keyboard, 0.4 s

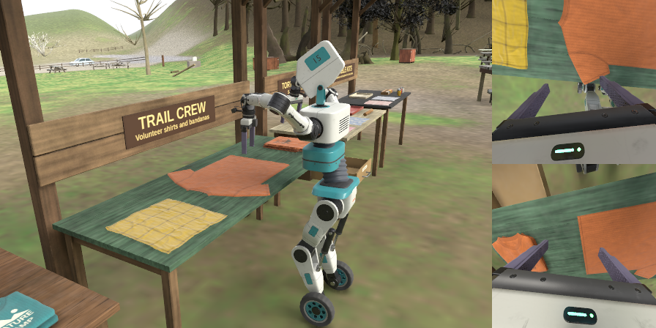R 279 536 2560, -13 98 16, -77 0 -64, 128. L -1 569 2007, -3 100 3, 30 -2 95, 128. Base. Camera 1654, -1 31 95, 100 2 0

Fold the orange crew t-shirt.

L> a1 f34 s46 i2 q9 l2
